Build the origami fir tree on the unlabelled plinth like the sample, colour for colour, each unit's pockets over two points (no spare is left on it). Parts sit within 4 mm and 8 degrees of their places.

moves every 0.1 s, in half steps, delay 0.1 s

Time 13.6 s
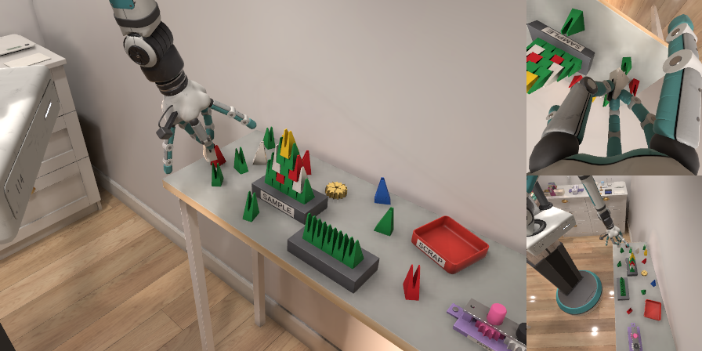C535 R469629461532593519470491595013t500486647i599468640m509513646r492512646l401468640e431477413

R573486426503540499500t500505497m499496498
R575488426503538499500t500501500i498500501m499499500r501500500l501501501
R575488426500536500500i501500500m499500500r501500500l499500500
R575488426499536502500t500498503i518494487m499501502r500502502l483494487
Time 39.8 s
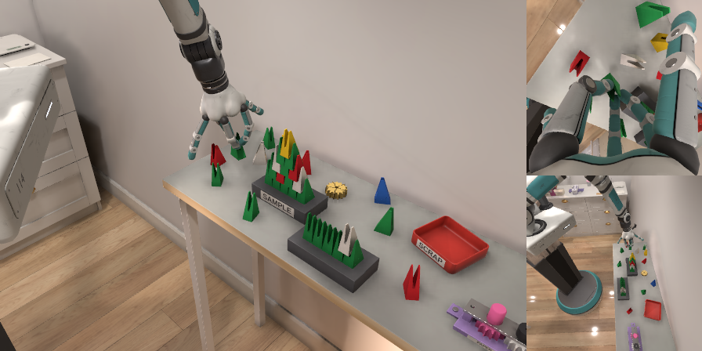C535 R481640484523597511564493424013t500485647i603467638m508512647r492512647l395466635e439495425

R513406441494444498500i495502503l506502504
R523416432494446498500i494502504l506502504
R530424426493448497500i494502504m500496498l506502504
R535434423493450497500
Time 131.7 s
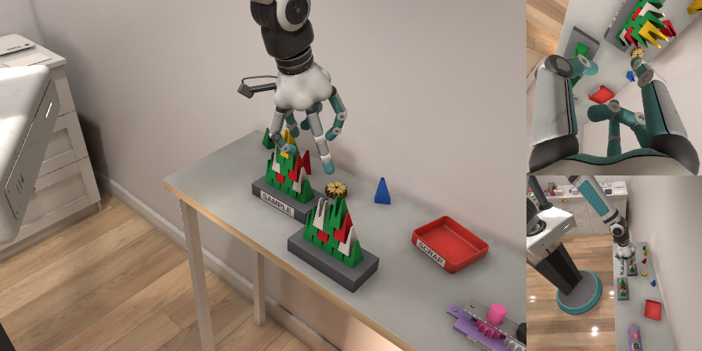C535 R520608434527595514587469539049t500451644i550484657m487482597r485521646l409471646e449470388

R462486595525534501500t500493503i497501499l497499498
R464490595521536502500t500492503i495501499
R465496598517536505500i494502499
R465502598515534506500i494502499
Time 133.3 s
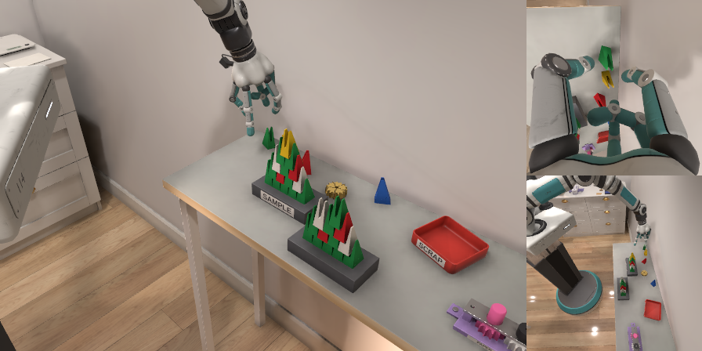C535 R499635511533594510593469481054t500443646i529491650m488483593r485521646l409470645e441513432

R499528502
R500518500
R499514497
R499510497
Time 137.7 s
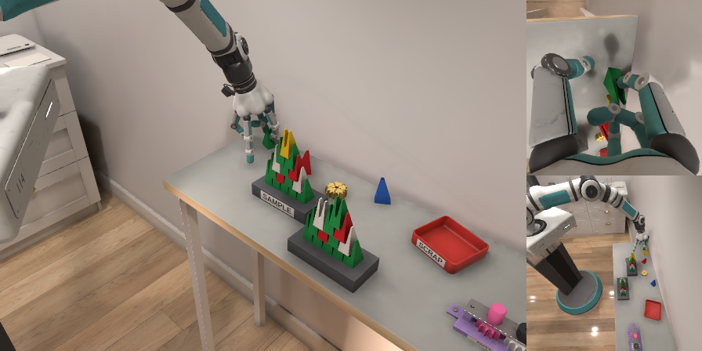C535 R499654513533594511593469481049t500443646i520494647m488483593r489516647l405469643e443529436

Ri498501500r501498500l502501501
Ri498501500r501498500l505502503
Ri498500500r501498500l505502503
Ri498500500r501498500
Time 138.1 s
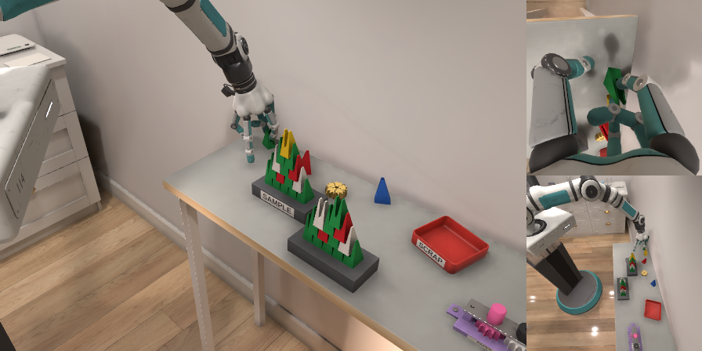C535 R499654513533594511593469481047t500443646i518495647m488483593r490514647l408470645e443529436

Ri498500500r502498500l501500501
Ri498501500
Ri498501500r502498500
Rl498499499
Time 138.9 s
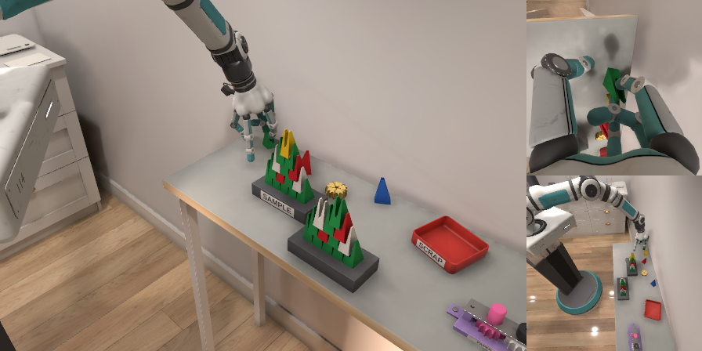C535 R499652512533594511593469481046t500443646i516495648m488483593r492512647l408470645e442528435

R499436487
R503422471
R507416451501502498500
R517422431503508497500
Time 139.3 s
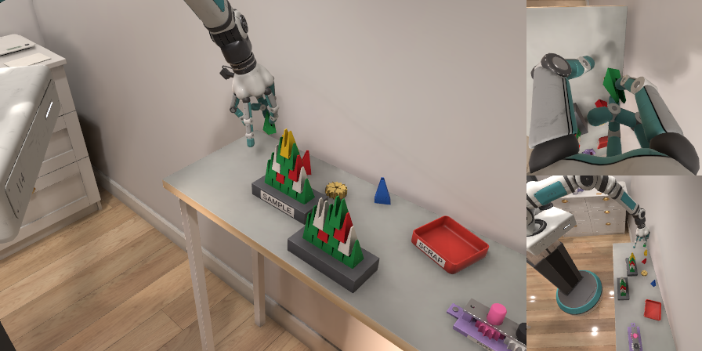C535 R500638508533594511593469481046t500443646i516495648m488483593r492512647l407470644e442516433

R524434419505514498500
R532442414509524499500
R537448413511534500500
R539452412511538500500
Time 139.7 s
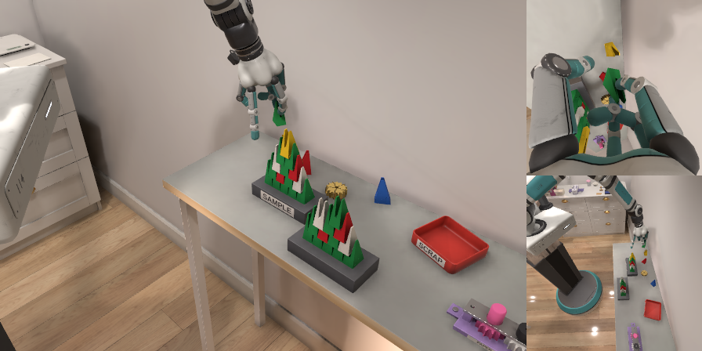C535 R506624491536592512589469466046t500443646i516495648m488483593r492512647l407470644e444496423

R542454411511540500500
R540454410509540499500
R538456410506538500500
R537460407506538500500
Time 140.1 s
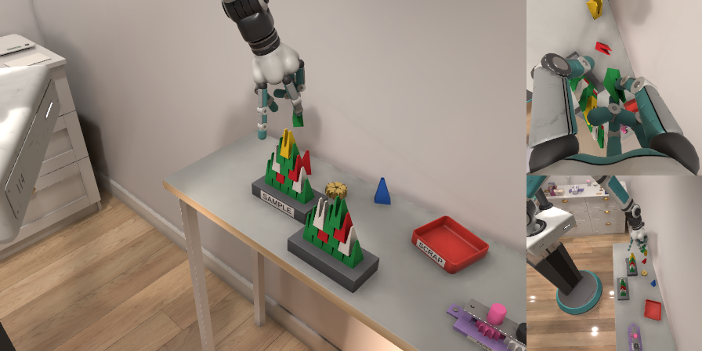C535 R515614471539592508575473439046t500443646i516495648m488483593r492512647l407470644e446484412

R536464405504538501500
R530466402504538501500
R527470401504538501500
R521478399501538503500
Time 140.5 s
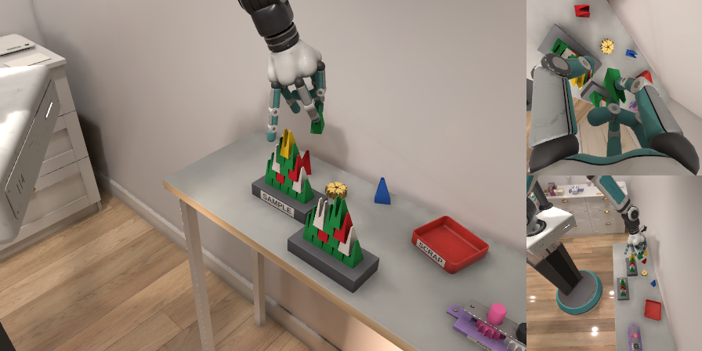C535 R523606450539592500554477419046t500443646i516495648m488483593r492512647l407470644e447476401

R516484396501538503500
R510494394502540501500
R505502396502540501500
R498510409501532503500
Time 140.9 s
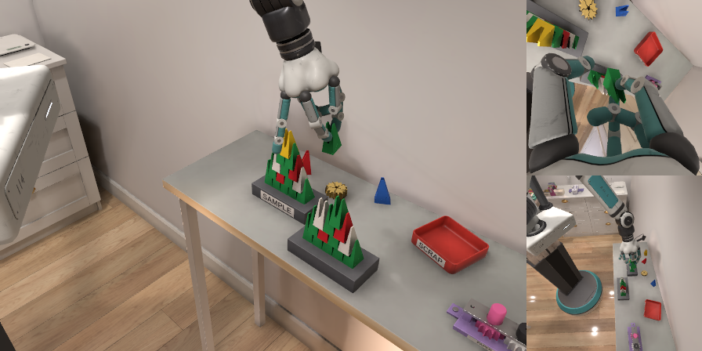C535 R527604427536593490527480406046t500443646i516495648m488483593r492512647l407470644e448472392

R494514424499524502500
R494518446497514501500
R495518464498506499500
R496516479500504500500
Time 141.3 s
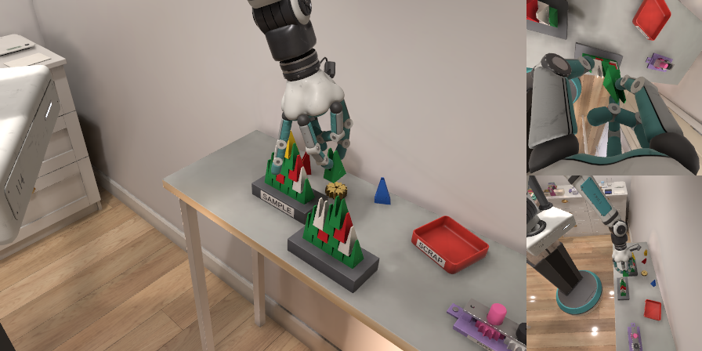C535 R526608412533593485513480403046t500443646i516495648m488483593r492512647l407470644e450471387

R496510488
R497506492
R498504495
R497502497
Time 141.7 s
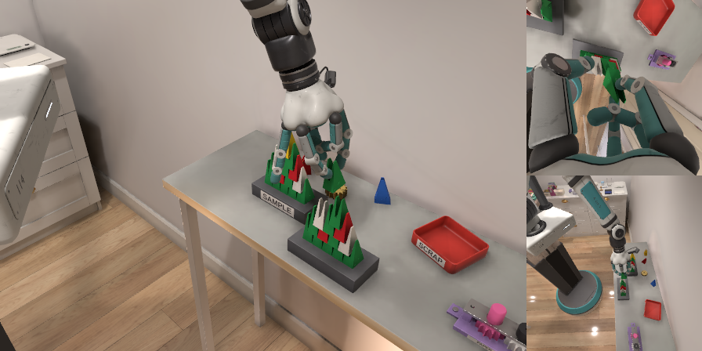C535 R526611410532593485512480403046t500443646i516495648m488483593r492512647l407470644e452471387

hold
hold
hold
R499508497497498503500
R499520497493496506500
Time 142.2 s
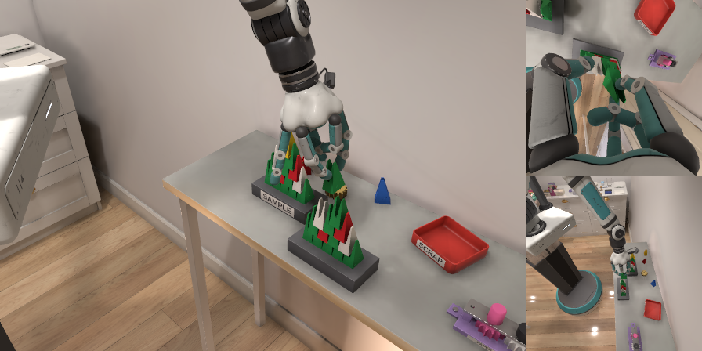C535 R525611410532593484512479403046t500443646i516495648m488483593r492512647l407470644e452472387

R498528499493496508500
R500528500494498509500
R499530497
R499530497
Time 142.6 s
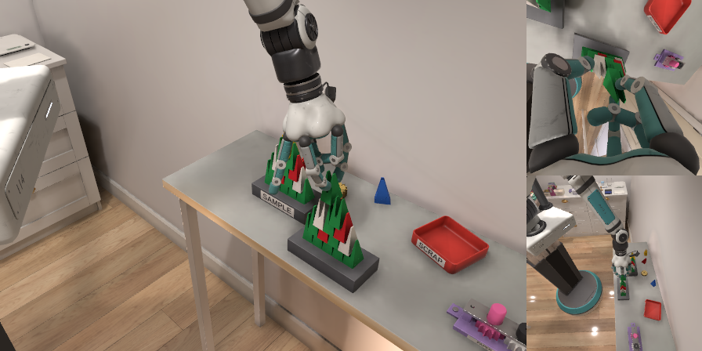C535 R526618410527594480515475404046t500443646i516495648m488483593r492512647l407470644e456476390

R497530497
R497528497
R499526497
R499522497
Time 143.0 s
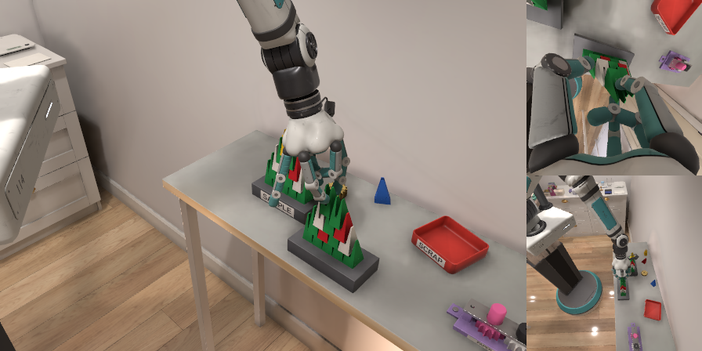C535 R525625409527594480515475404046t500443646i516495648m488483593r492512647l407470644e459481392

R499514497
R498508499
hold
R497500497
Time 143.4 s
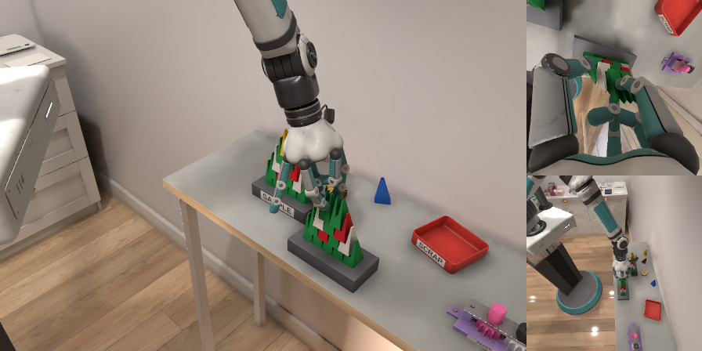C535 R525628410527594480515475404046t500443646i516495648m488483593r492512647l407470644e461483393

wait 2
R499500497i502499500r499502500l498499499
hold
Ri502499500
Ri502499500r498502500l498499499
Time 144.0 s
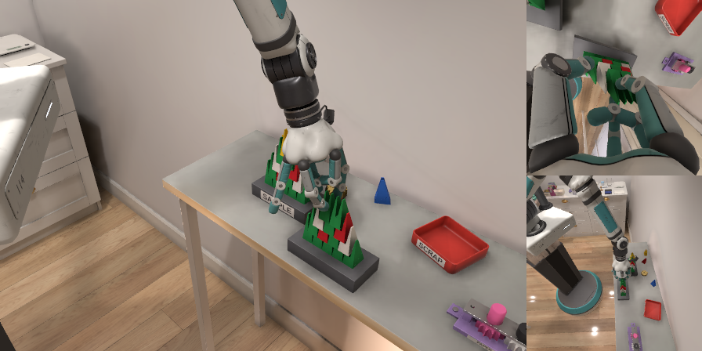C535 R525628410527594480515475404046t500443646i517494648m488483593r491512647l406470644e461483393

Ri502499500
Ri502499500r498502500
Ri502499500r499502500l500501500
Ri502500500r499502500l501500501
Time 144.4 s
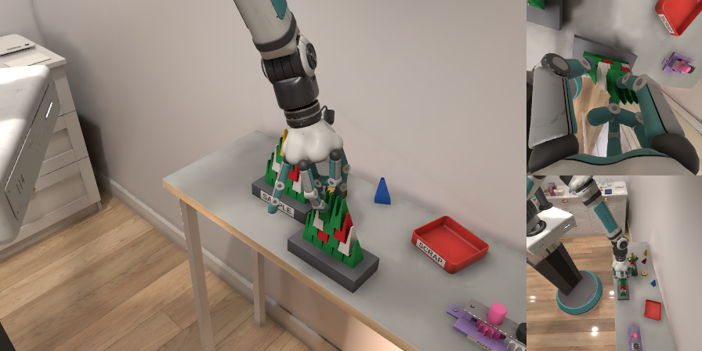C535 R525628409527594480515475404048t500443646i519493648m488483593r489515647l405469643e461483393

Ri502500500r499502500l502501501
Ri502500500r499502500
Ri502499500r498502500l498499499
Ri502499500l498499499
R499496497i502499500r498502500l498499499
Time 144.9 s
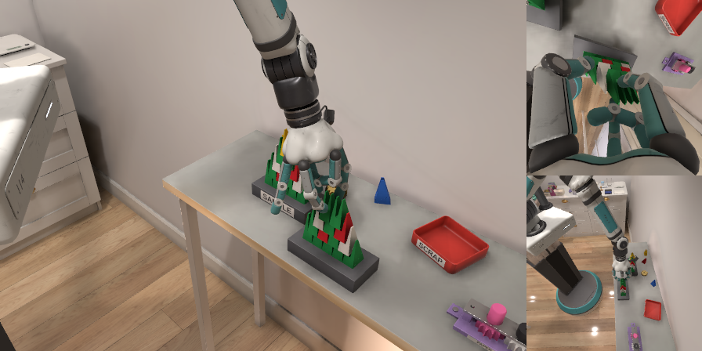C535 R525628410527594480515475404050t500443646i521493648m488483593r488517647l409471646e461483393

R499488497i502499500r499502500l498499499
R497478497i502499500r499502500l498499499
R496466499i502499500r499502500
R497460501i502499500r499502500l498500499
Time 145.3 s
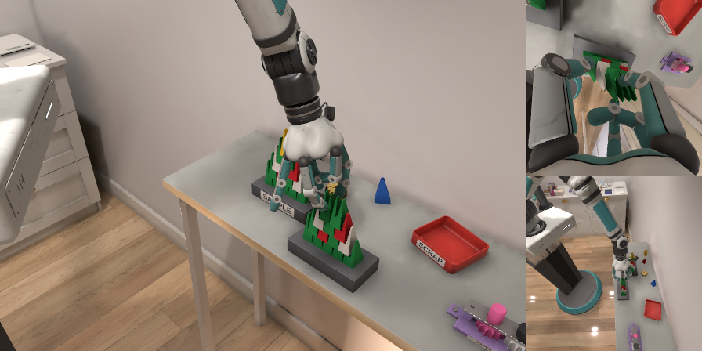C535 R525626409527594480515476404052t500443646i524492648m488483593r486519647l407469644e460482392

R492458510501498498500i502500500r499502500
R484458524506498496500r499502500
R473456545514498493500i501500499
R468454563519498490500i500500499
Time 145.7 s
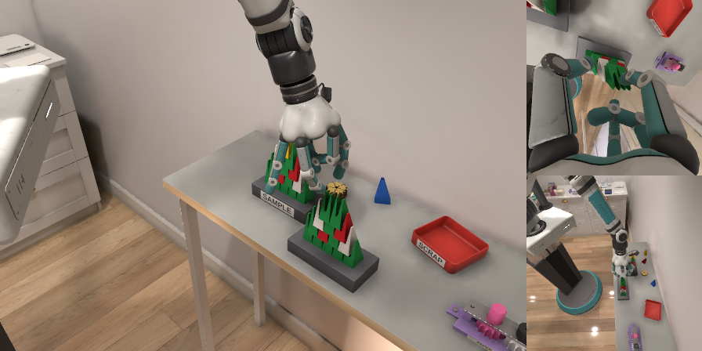C535 R524617413529594482516477404053t500443646i526492648m488483593r485521647l405469643e455476391

R466460579519496490500
R469468589520494493500r500500499
R473478595514486497500
R478486599507474499500
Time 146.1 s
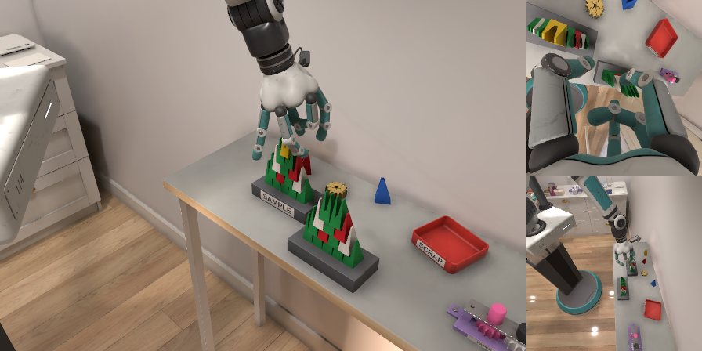C535 R517608430536593497518490402054t500443646i525492647m488483593r485522647l405469643e446470392

R482496600498454499500
R484502599489436500500
R486508600483430500500
R488514601480430501500
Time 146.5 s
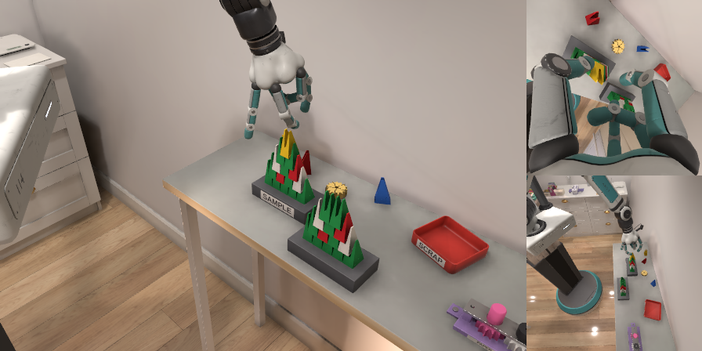C535 R513607453535593507549488414054t500443646i525492647m488483593r485521646l405469643e444473400

R490522600480430501500
R492528596478430500500
R493538592478430500500
R494546590479432498500
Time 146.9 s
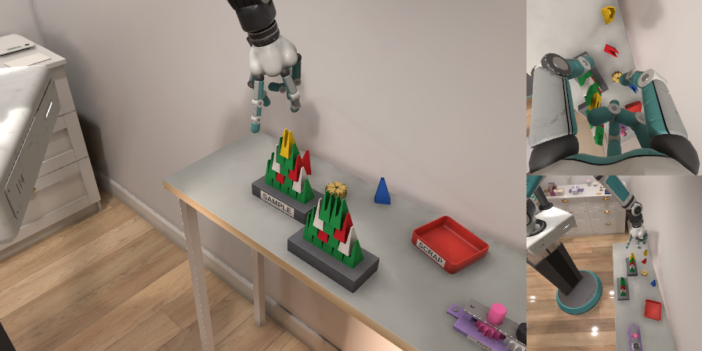C535 R511613476530595509586477454054t500443646i525492647m488483593r485521646l405469643e445484412

R497558583481434499500
R497566572485440500500
R498574553490456498500
R498574538494472498500
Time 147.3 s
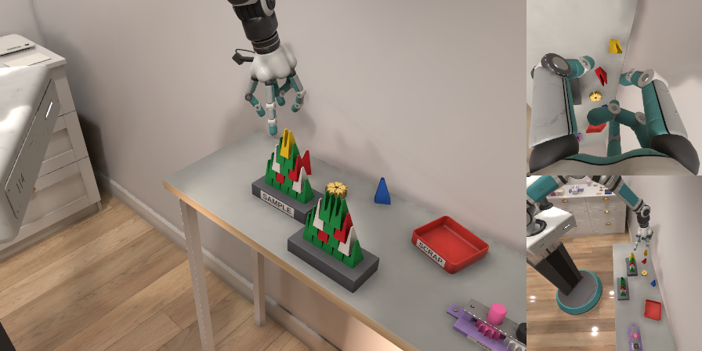C535 R510626496526596508596474504054t500443646i525492647m488483593r485521646l405469643e448502424

R498564521498486499500
R499548508
R499530502
R498518499
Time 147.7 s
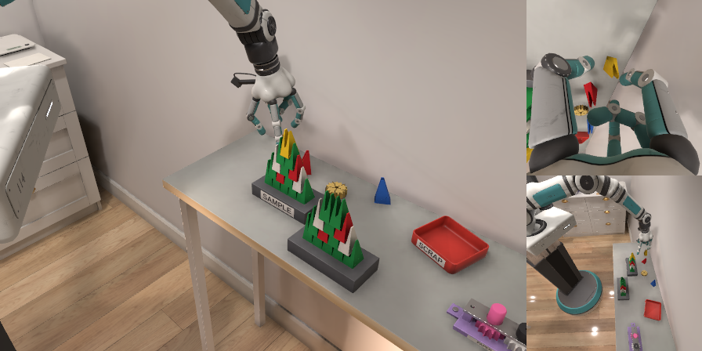C535 R510641502525596508595474518054t500443646i525492647m488483593r485521646l405469643e450517429

R498512499
R499510497
R499506497
hold
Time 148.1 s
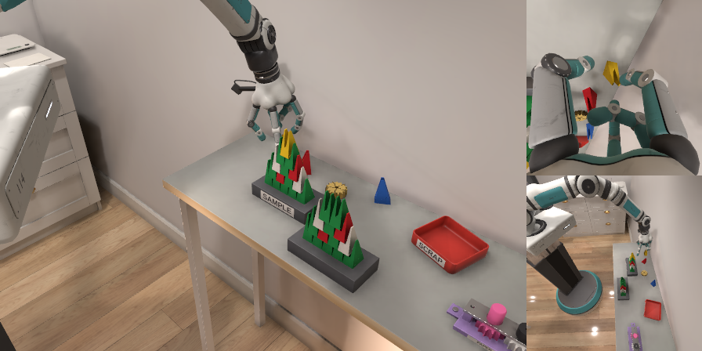C535 R510645502525596509595473517054t500443646i525492647m488483593r485521646l405469643e450520429

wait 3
Rl502500501
hold
hold
Rl503501501
Rl503501501
Rl504501502
Rl506502502
Rl506502502
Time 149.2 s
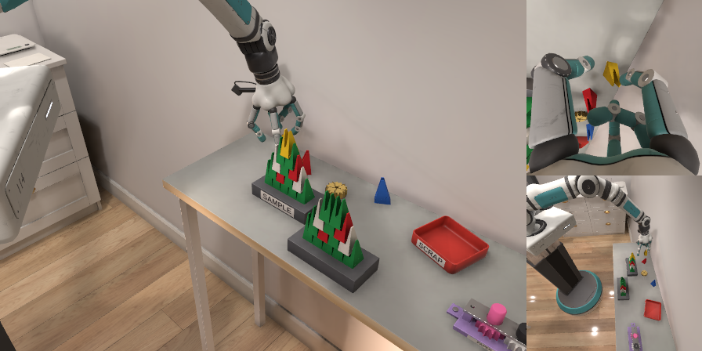C535 R510645502525596509595473517054t500443646i525492647m488483593r485521646l410471645e450520429

hold
Rl506502502
Rl506502502
Rl506502502
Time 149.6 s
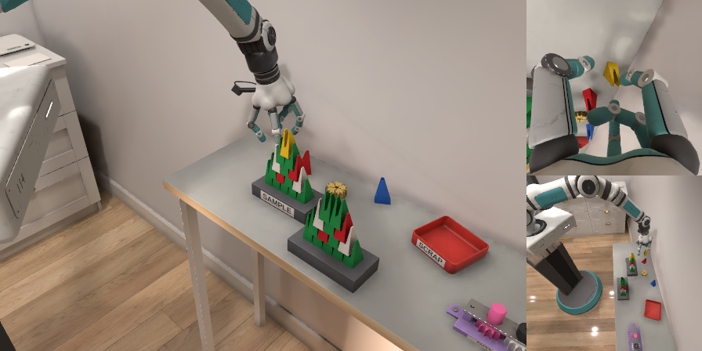C535 R510645502525596509595473517054t500443646i525492647m488483593r485521646l417473648e450520429

Rl505502501
Rl504501500
R497498497l501500500
R497508497l501501500
R498518499l502501500
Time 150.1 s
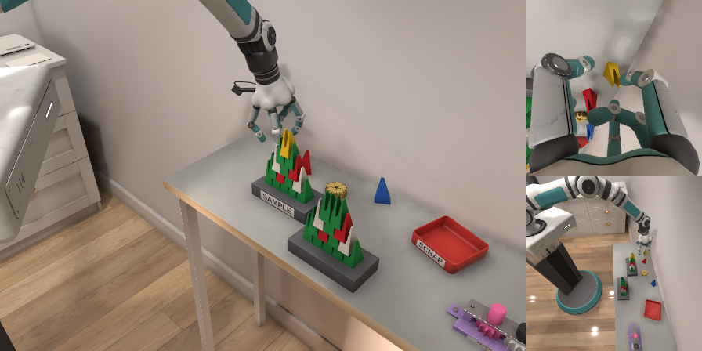C535 R510645502525596509595473517054t500443646i525492647m488483593r485521646l424475649e450520429

R498526499l502501500
R498528499l502501500
R497522497l502501500
R497514497l502501500
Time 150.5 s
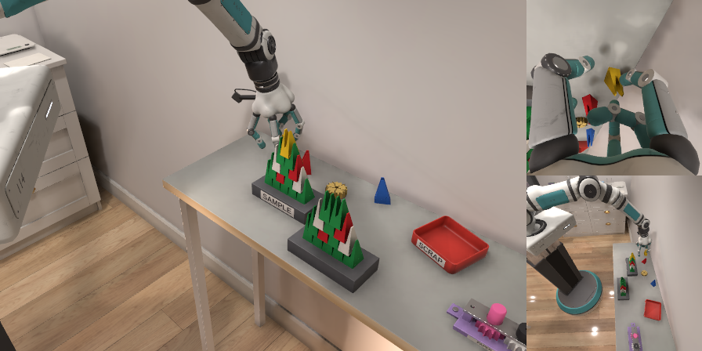C535 R510651502525596509595474517054t500443646i526492647m488483593r485521646l426476650e451525430

R499506497l502501500
R499502497l502501500
Rl502500500
Rl502500500
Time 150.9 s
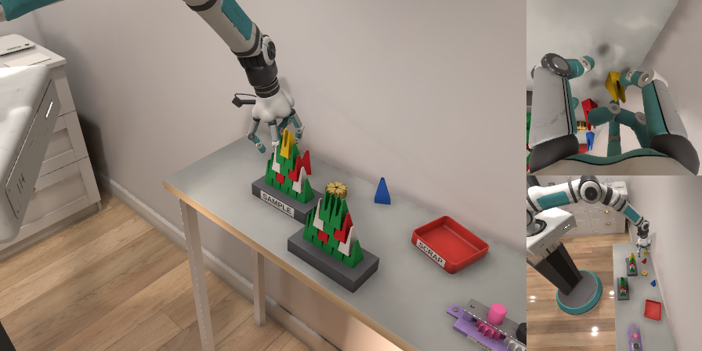C535 R510653502525596509595473517054t500443646i525492647m488483593r485521646l428477650e451527431

Rl502500500
Rl502501500
Rl502501500
Rl502501500
Ri498501500r501498500l502501500
Rl502501500
Ri498501500l502501500
Ri498501500r501498500l502500500
Ri498500500r501498500l502500500
Ri498500500r501498500
Ri498500500r501498500l502501500
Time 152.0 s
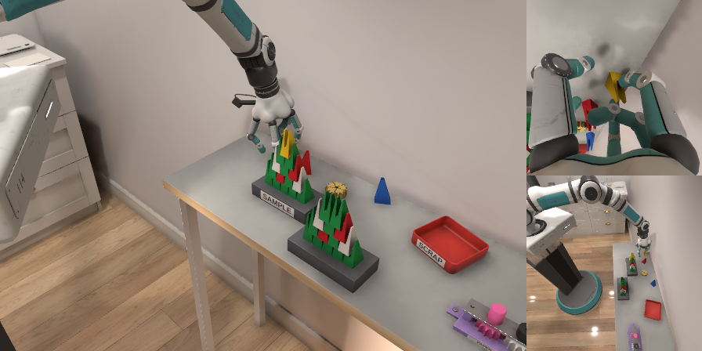C535 R510653502525596509595473517051t500443646i522493647m488483593r486518646l434479649e451527431

Ri498501500r502498500
Ri498501500
Ri498501500r502498500l501500500
Ri498501500l501500500
Ri498501500r501498500
Ri498501500r501498500l501500500
Ri498501500r501498500
Ri498500500r501498500
Ri498500500r502498500l501501500
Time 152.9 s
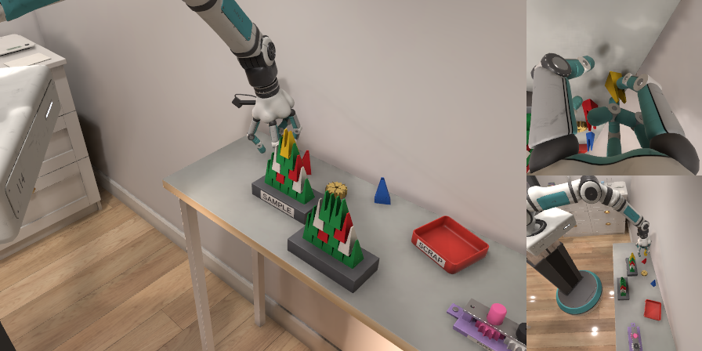C535 R510653502525596509595473517048t500443646i518495647m488483593r489514646l436479649e451527431

Ri498500500
Ri498501500r502498500
Ri498501500
Ri498501500r501498500l501500499
Ri498501500r501498500
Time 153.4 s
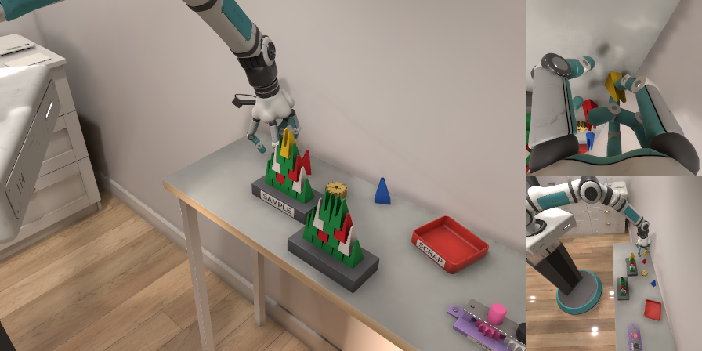C535 R510653502525596509595473517046t500443646i516495647m488483593r491512647l437480649e451527431

R498496499i498501500
R498488499i498501500l502500500
R500478496502498501500r502498500
R506468490500496500500i498501500l503501500
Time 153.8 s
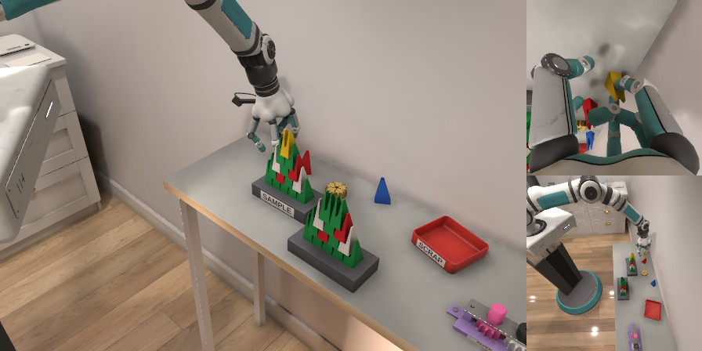C535 R509652502525596509595473518046t500443646i515495648m488483593r491512647l439480649e451527431

R516462483498494499500
R527450470498486499500
R539436457499478497500
R542424448500470496500
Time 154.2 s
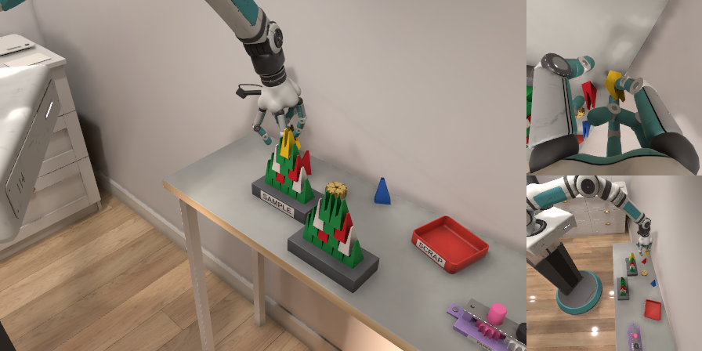C535 R514643498525596510593473526045t500443646i515495649m488483593r491511648l441481648e452519428

R542420439498462495500
R539420434499460493500
R536422431499460491500
R530422426498460488500
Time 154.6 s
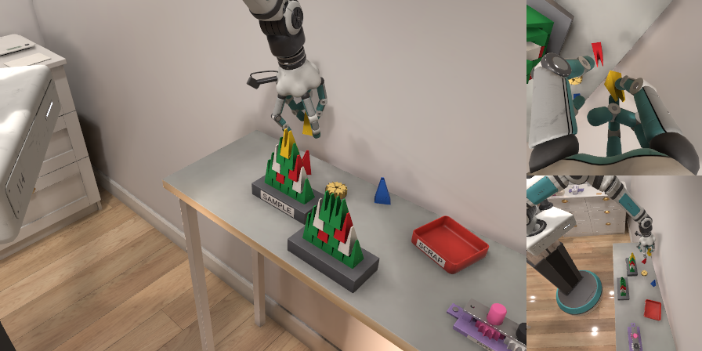C535 R524626485526595517580469551045t500443646i515495649m488483593r491511648l441481648e455501417

R525424422496458488500
R518430417496458490500
R513436413495458491500
R508442409491456494500
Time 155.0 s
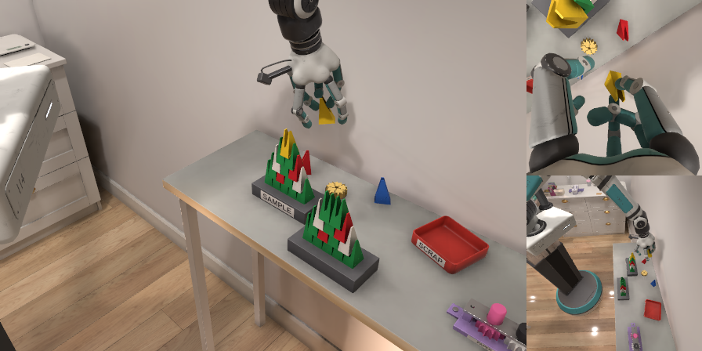C535 R529610467527593524557464574045t500443646i515495649m488483593r491511648l441481648e455485404

R504450405490454498500
R498460402488452502500
R495468399490452504500
R494480396490450509500
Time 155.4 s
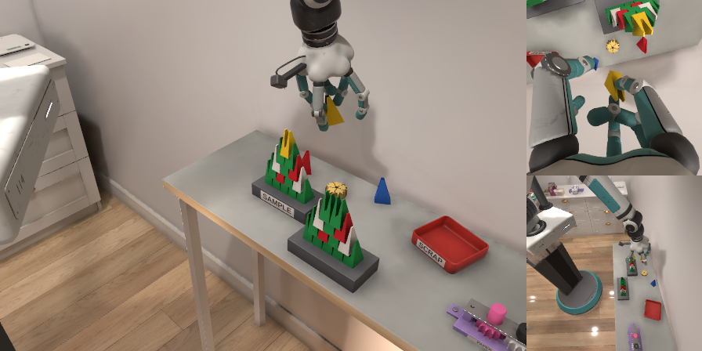C535 R530600446519595526527470591045t500443646i515495649m488483593r492511648l441481648e453474390

R495490393492448514500
R498502392496450516500
R500512392499454514500
R500524403499466513500
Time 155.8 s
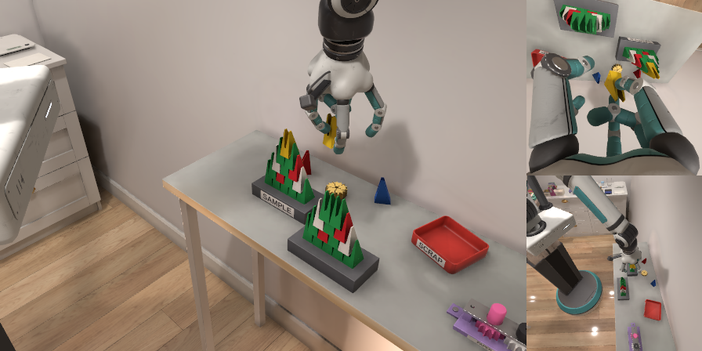C535 R529599422500597526494474596045t500443646i515495649m488483593r492511648l441481648e456472379

R503532417500480511500
R504534441500490506500
R504530463
R502522479
